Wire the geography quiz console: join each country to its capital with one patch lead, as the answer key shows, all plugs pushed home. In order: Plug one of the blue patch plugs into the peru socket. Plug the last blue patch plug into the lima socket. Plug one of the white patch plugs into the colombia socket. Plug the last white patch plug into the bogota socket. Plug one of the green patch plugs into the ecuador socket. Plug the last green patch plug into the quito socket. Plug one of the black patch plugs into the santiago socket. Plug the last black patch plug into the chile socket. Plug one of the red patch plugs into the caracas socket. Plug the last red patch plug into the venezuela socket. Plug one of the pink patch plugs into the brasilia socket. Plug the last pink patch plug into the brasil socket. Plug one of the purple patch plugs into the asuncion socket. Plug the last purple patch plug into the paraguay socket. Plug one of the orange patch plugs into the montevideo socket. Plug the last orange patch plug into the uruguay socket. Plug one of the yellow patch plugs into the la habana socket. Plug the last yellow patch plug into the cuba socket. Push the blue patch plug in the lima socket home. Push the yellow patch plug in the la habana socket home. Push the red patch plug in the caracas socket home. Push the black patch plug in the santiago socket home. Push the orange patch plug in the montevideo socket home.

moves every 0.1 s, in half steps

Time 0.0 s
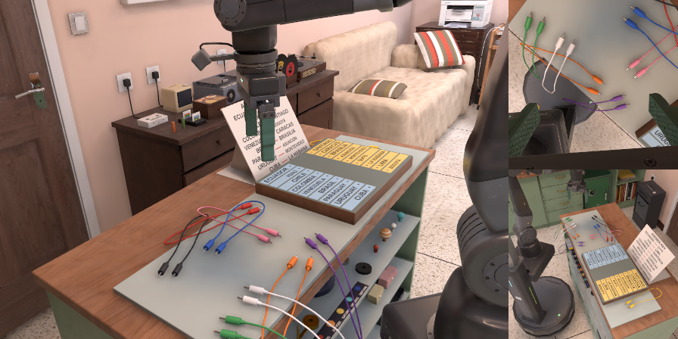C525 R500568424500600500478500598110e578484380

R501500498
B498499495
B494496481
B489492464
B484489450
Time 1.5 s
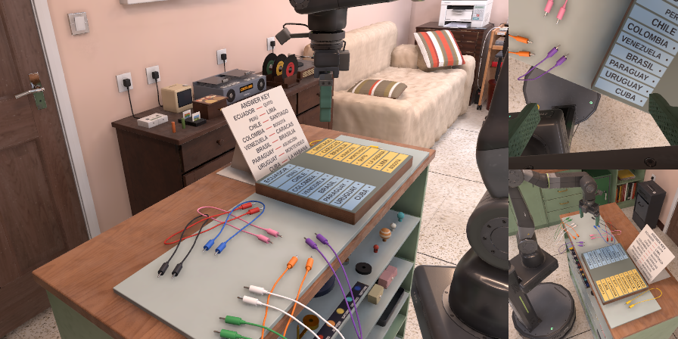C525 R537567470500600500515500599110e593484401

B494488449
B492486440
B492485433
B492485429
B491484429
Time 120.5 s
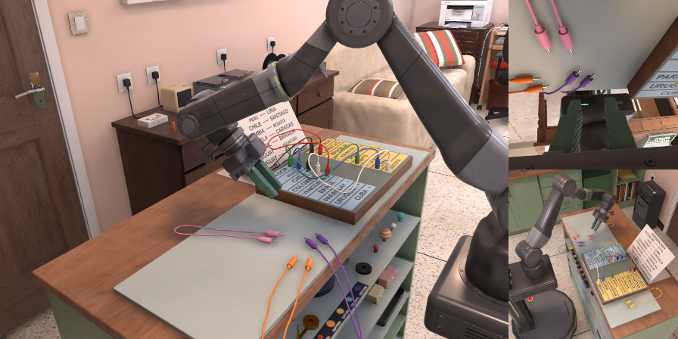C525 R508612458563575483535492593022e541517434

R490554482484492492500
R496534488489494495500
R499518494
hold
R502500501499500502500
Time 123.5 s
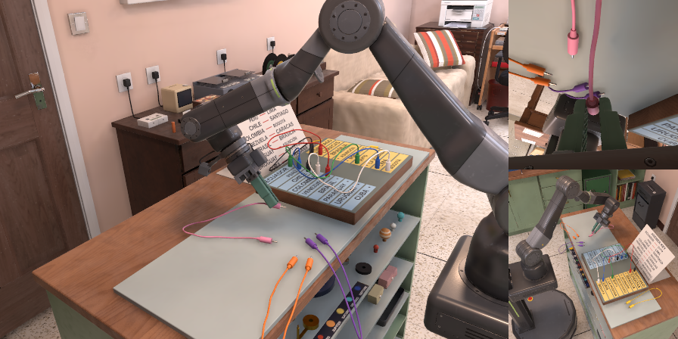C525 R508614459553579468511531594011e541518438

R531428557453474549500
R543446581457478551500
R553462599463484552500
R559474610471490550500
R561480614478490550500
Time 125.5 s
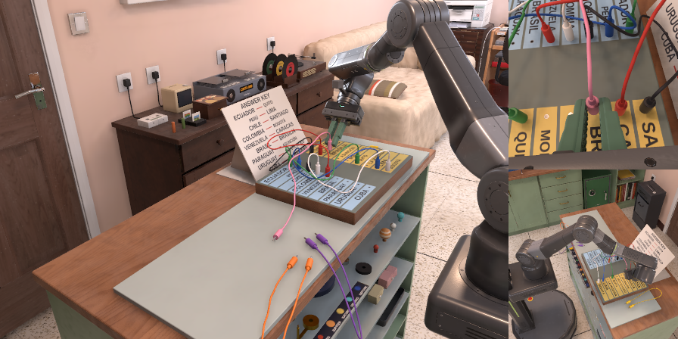C525 R552618545457571444421501561011e589528498

hold
R502498497502500501500
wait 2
R499498497
hold
R498498496
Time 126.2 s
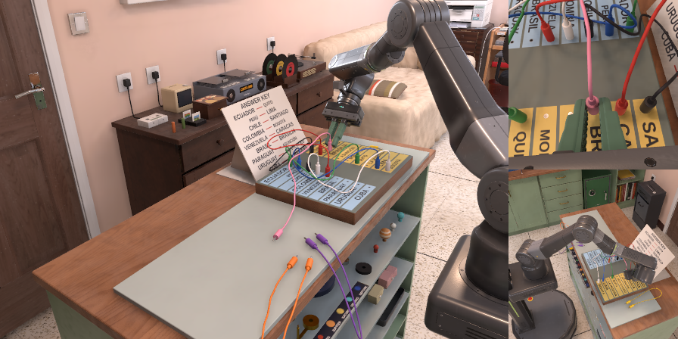C525 R552618545457571444421500561011e590528498

hold
hold
R500498496
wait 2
R499500497
R499504497
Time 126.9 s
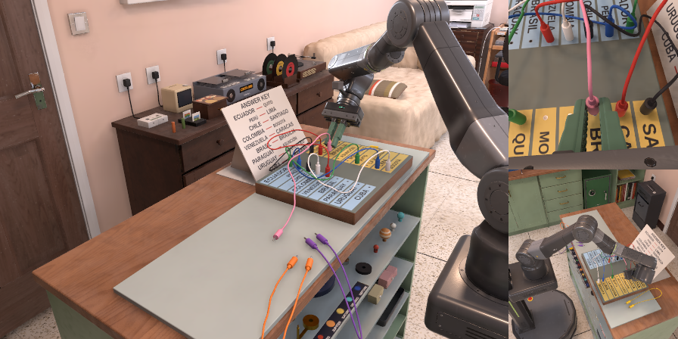C525 R552619545457571444421500561011e589528498

R499508497
R501510498
R501512498
R499512497
R500514496
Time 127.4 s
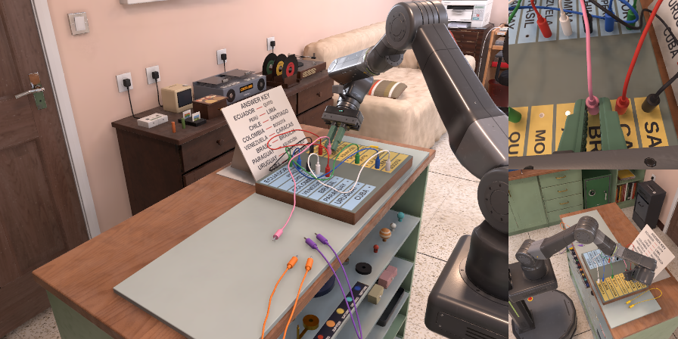C525 R552622545457571444421500561011e589529499

R499516494501500498500
R499516494
R499516494
hold
hold
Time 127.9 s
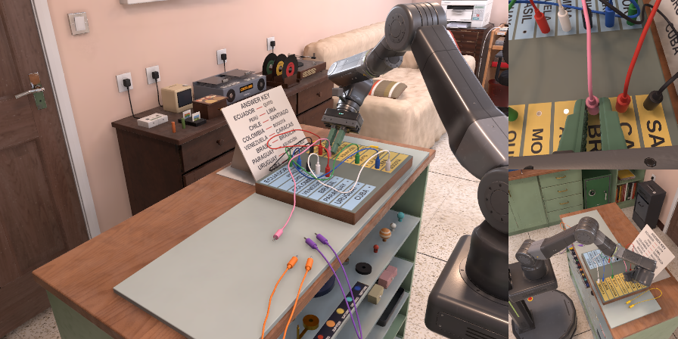C525 R552623545457571444421500561011e589530500

R500504496
R499500497
hold
hold
R499500497500500500510
R500500496500500500508
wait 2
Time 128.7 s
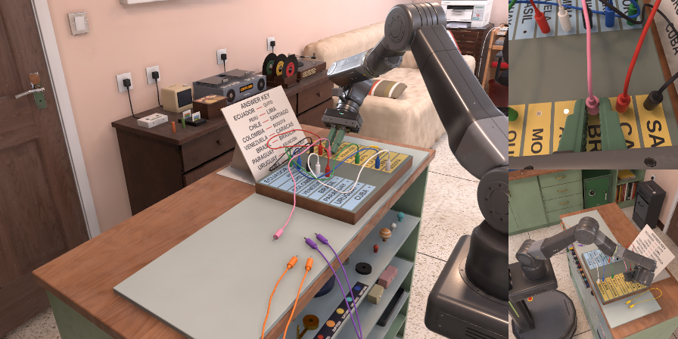C525 R552623545457571444421500561019e589530499

hold
hold
R503492502
R510484511
R514466518501506498500
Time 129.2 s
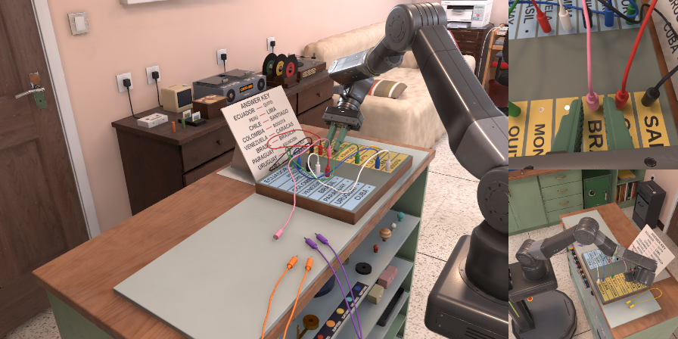C525 R553621546457571444421500561019e589530500

R520442522501516494500
R518412516500532488503
R510388506498552485500
R498390485491562480500
R484416457479566477500
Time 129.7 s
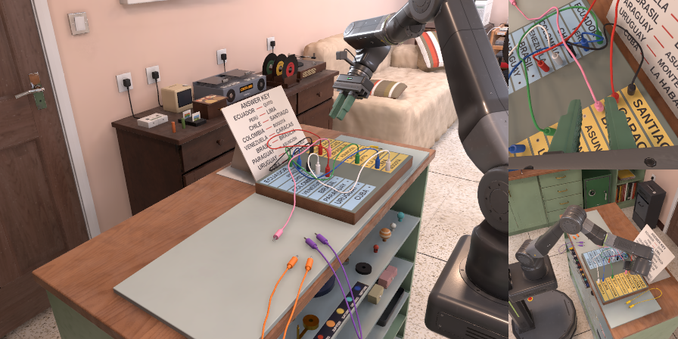C525 R555596547447576462455514588022e596514487

R471450433468564475500
R463480416459558475500
R458498405453554473500
R455504401451552472500
R455502399453552470500
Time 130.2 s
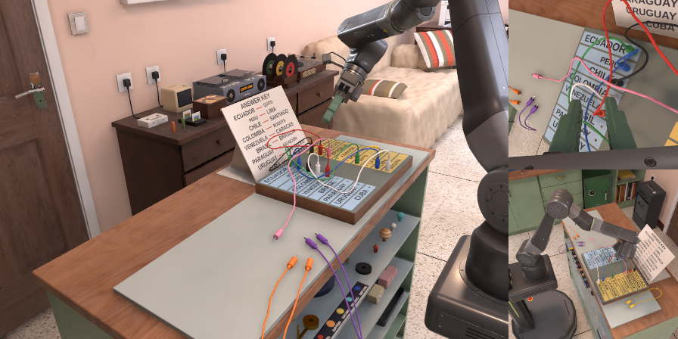C525 R543593523446574460514555582022e595501470

R454502396452552468500
R452504395453552466500
R451504397454550464500
R451502394454550464500
R449504393457550464500
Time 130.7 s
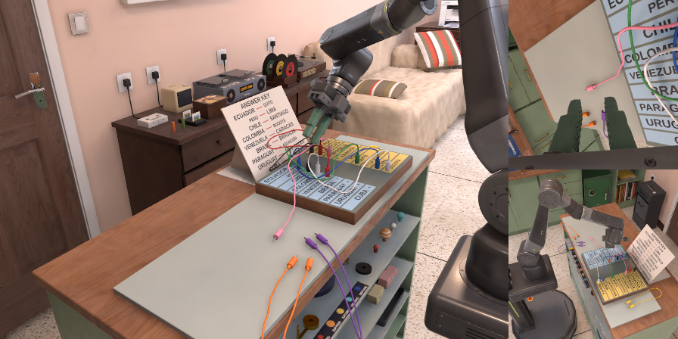C525 R529594494449572454566568533022e591495455

R449504393458550462500
R448504394458548462500
R449512397457548459500
R450526398458546455500
R456548411462538455500
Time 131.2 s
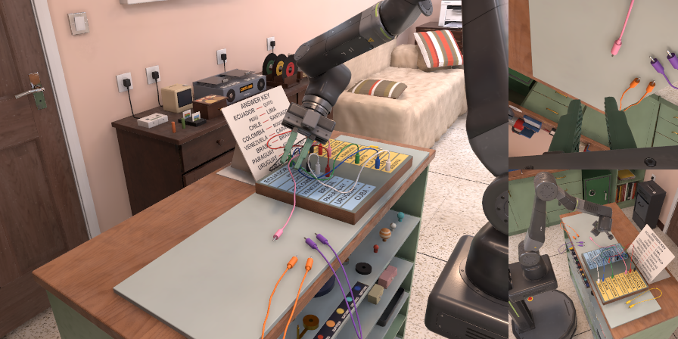C525 R516598468455572448589540479022e586492444

R465576431467530458500
R476586452471522463500
R483578466478516472500
R490558478487510480500
R495536485493506489500
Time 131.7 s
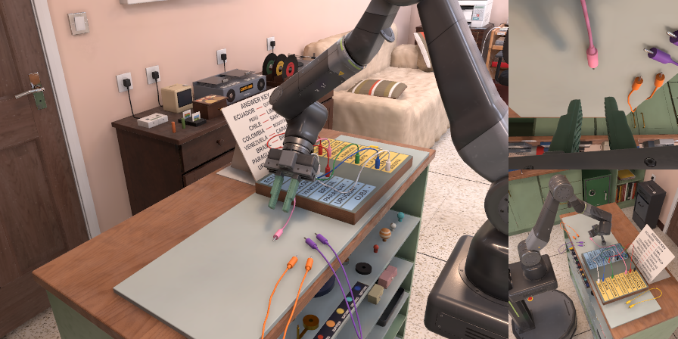C525 R509619455467571438589502455022e568502450

R498518492497502493500
hold
R500500500500500500500
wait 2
R503498499
hold
R504498500
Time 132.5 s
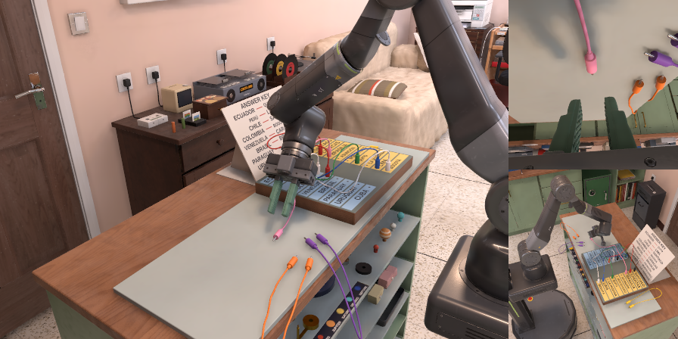C525 R509621455468571437589500454022e566503451

hold
hold
hold
R503512499
R503526499
R501540498
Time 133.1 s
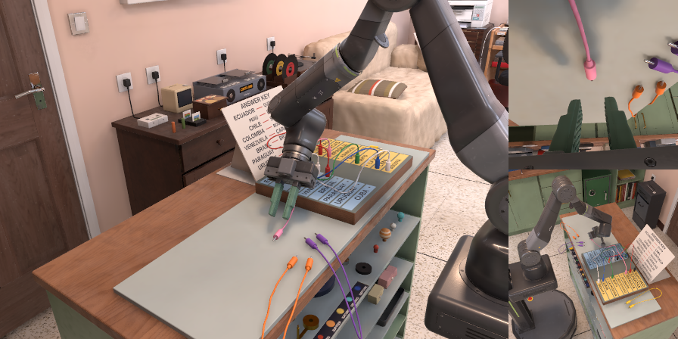C525 R509623455468571437589500454022e565505452

R501548498
R501542498
R502528497500500500478
R504514498
hold
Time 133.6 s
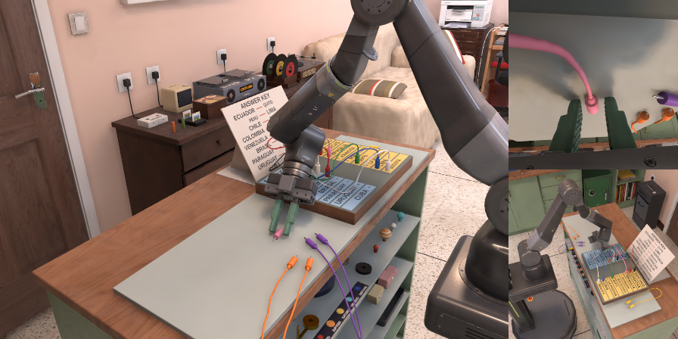C525 R509633454468571437589500454022e559510456

hold
hold
hold
hold
R501492498
R500482500
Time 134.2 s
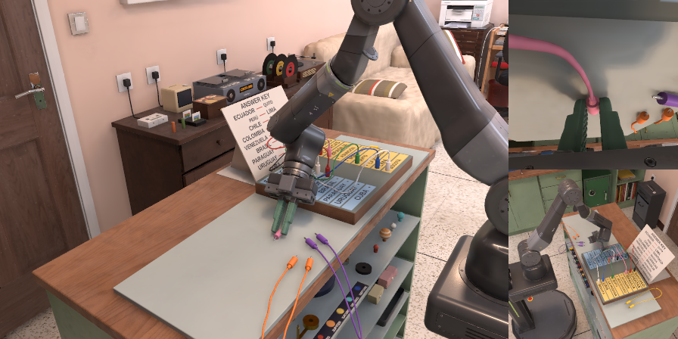C525 R509633454468571437589500454012e560510456

R503464502506498499500
R506448509512496496500
R510428518526494493500
R515410528538494488500
R525400539550496484500
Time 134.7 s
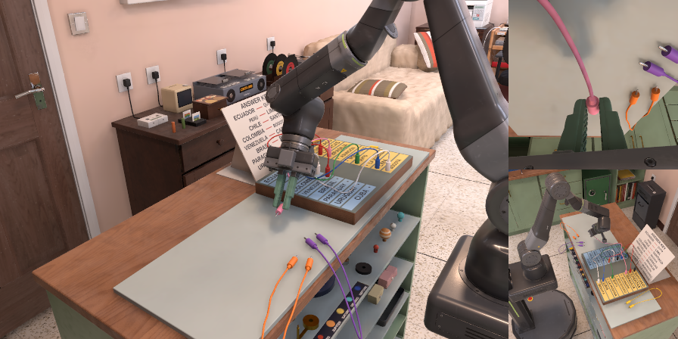C525 R511616459475583450591503458012e572498444

R533402549559500480500
R542422557564506474500
R551448565564512469500
R559472572565516468500
R565486574565518468500
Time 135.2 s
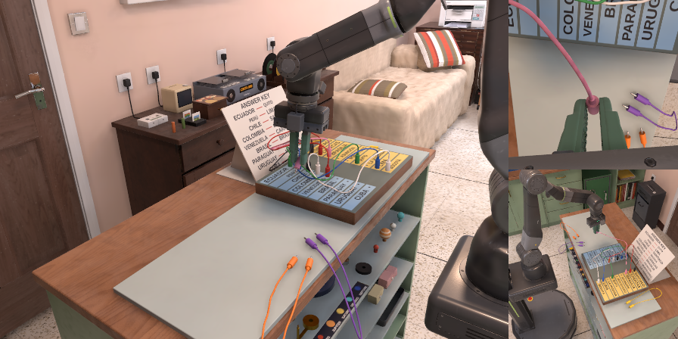C525 R524598475498600506589504454012e588488427

R571490575566518470500
R577492577565516472500
R589500577555514468500
R596514572544516464500
R585544560528514466500
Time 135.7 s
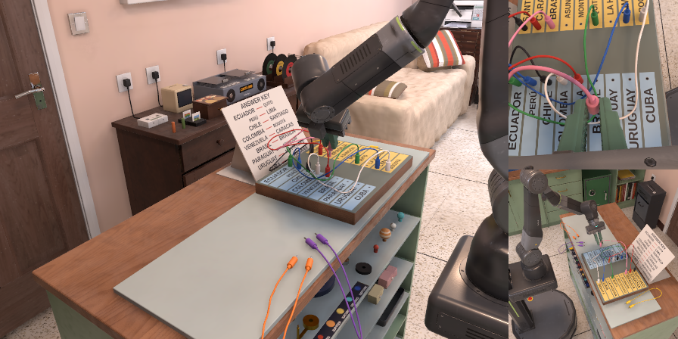C525 R546597496531579553582506443012e585490428

R562572544517510473500
R530584531508506484500
R501580522
R489552521
R486522522
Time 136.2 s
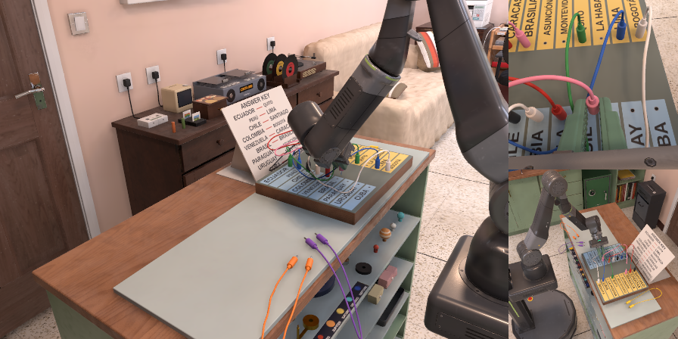C525 R552616505543570556580499440012e567499441

R492510514
R498508503
hold
R503502499
R503500499
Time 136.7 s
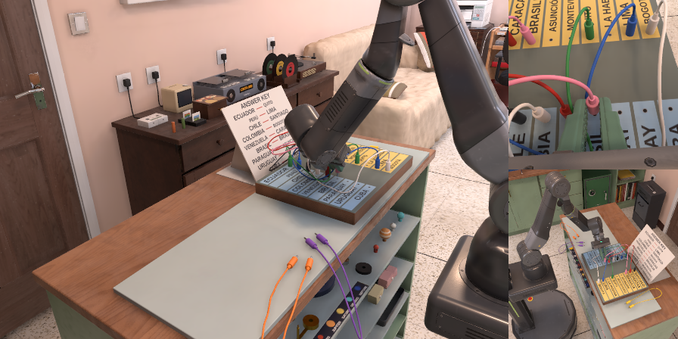C525 R551618507543570556580500440012e565501443

hold
hold
R502500497
R502504497
R501506498
R503508499
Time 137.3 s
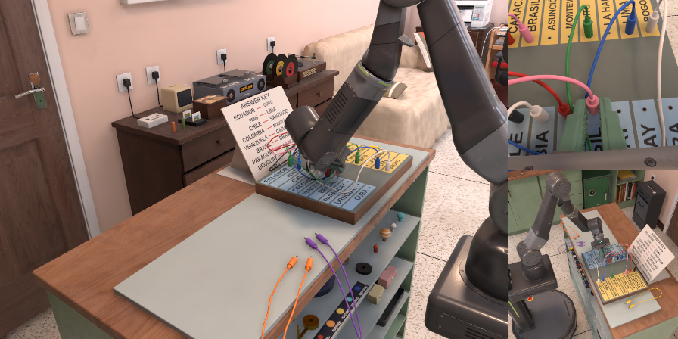C525 R551619506543570556580499440012e564502443

R503512499
R502514501
R504518500500502500500
R504518500
R504516500
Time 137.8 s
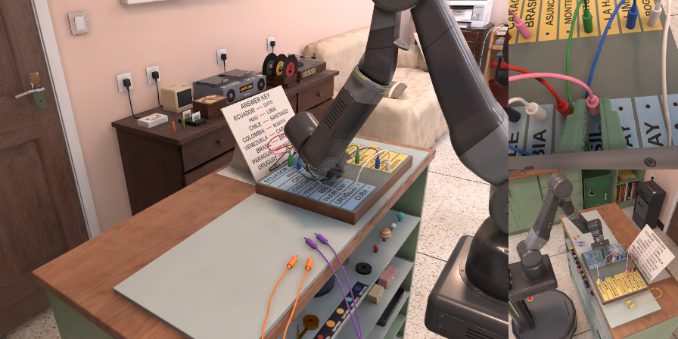C525 R551622507543570557579500439012e562503444

R504516500
hold
hold
R504504500
R503500499
hold
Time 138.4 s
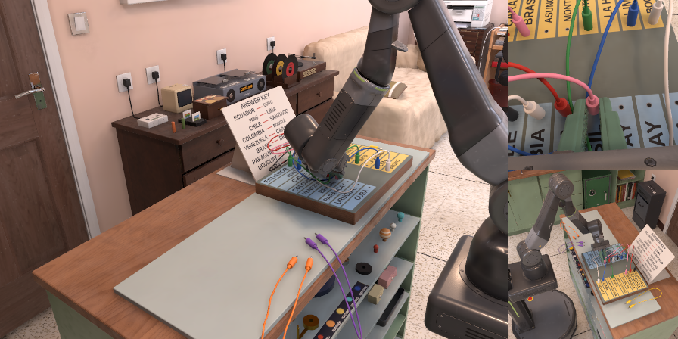C525 R551623507543570557579500439012e561504444

hold
R503500499500500500510
R503500499500500500507
hold
hold
hold
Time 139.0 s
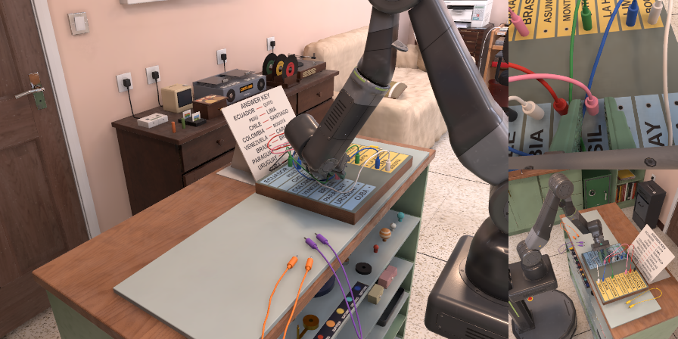C525 R551623507544570557579500439019e561504445

hold
R499494494
R494488487
R487470480500494500500
R483444475498484499500
